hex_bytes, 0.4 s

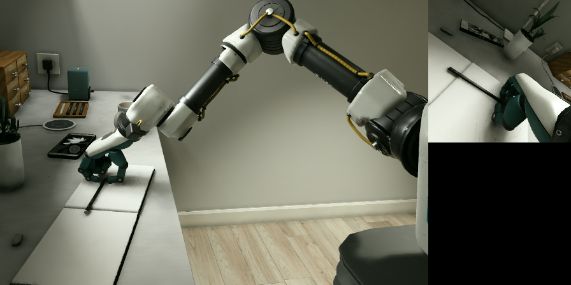R -221 430 753, 0 100 0, -100 0 1, 8, tips 17 30 106, 18 63 107, 6 43 74, -10 40 66, -22 39 60. Camera 437, 3 38 93, 100 -8 0

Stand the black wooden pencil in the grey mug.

800800800800800800FFF80082180080E7BC7FC800800800800800800800800800
